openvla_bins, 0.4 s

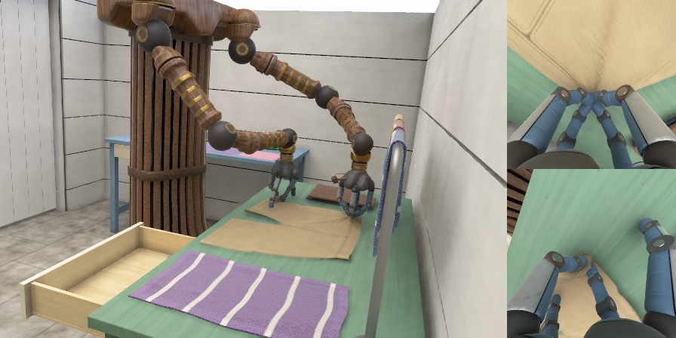R 135 135 1830, -6 97 22, 87 16 -47, 1, tips 0 -23 178, 115 0 177, 0 -2 178, -116 0 177. L 397 177 1594, -7 97 22, -93 -14 34, 4, tips 0 14 175, 8 2 172, 0 -9 173, -11 0 174. Base. Camera 1343, 7 -97 -22

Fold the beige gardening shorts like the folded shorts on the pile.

129 113 123 128 126 129 0 128 128 128 128 128 128 128 128 128 128 128 128 128 121 126 128 129 123 0 128 128 128 128 128 128 128 128 128 128 128 128 128 128 128
